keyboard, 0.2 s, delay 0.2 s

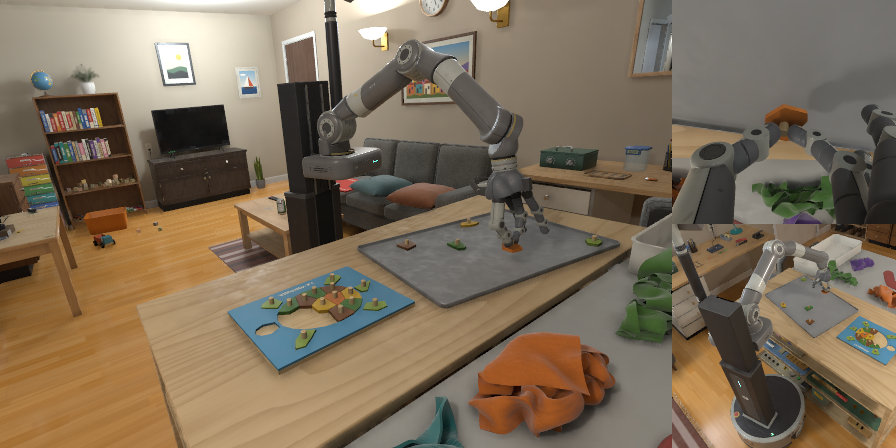R 428 386 936, 10 98 -14, 84 -1 54, 6, tips 0 -16 176, 30 95 176, 0 14 178, -30 99 175. Base. Camera 476, -2 32 95, 100 8 0

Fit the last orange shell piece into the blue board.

> a55 s18 e7 x6
